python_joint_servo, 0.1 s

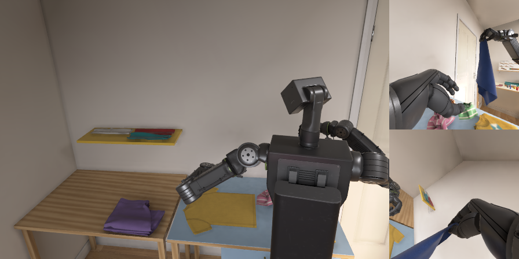R joints 51 35 -39 127 66 -49 1, 455 22 1358, 36 59 -73, 21 71 67, 0, tips 9 35 104, 15 41 105, 3 41 106, -11 38 102, -24 40 92. L joints -27 53 14 102 141 -57 -50, 381 296 1131, 3 -86 -51, -83 26 -49, 26, tips 13 -20 105, 20 -59 106, 5 -58 106, -8 -34 56, -18 -33 50. Torso joints 939. Base. Camera -947 55 1906, 87 33 -36, 34 -94 -5
right.servo_j([0.884, 0.611, -0.676, 2.225, 1.155, -0.848, 0.011])
right.gripper.move(0.000)
right.move_thumb(0.009, 0.035, 0.104)
right.move_index(0.015, 0.041, 0.105)
right.move_middle(0.003, 0.041, 0.106)
right.move_ring(-0.011, 0.038, 0.102)
right.move_little(-0.024, 0.040, 0.092)
left.servo_j([-0.463, 0.917, 0.248, 1.778, 2.464, -0.991, -0.878])
left.gripper.move(0.026)
left.move_thumb(0.013, -0.020, 0.105)
left.move_index(0.020, -0.059, 0.106)
left.move_middle(0.005, -0.058, 0.106)
left.move_ring(-0.008, -0.034, 0.056)
left.move_little(-0.018, -0.033, 0.050)
torso.move(0.939)
base.move(0.000, 0.000, 0.000)

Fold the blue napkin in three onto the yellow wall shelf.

right.servo_j([0.933, 0.621, -0.669, 2.149, 1.396, -0.837, -0.182])
right.move_thumb(0.014, 0.052, 0.097)
right.move_index(0.017, 0.031, 0.100)
right.move_middle(0.004, 0.035, 0.102)
left.move_thumb(0.012, -0.020, 0.105)
left.move_index(0.019, -0.058, 0.105)
